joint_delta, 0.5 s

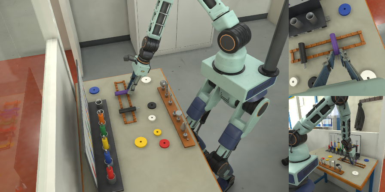R joints 80 46 36 127 52 -13 -90, 388 -319 36, 40 -15 -91, -35 -94 0, 20. Torso joints 335. Base. Camera 891 630 946, -39 -63 -67, -83 56 -4

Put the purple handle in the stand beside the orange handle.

R420421399489593625514480 B500500500
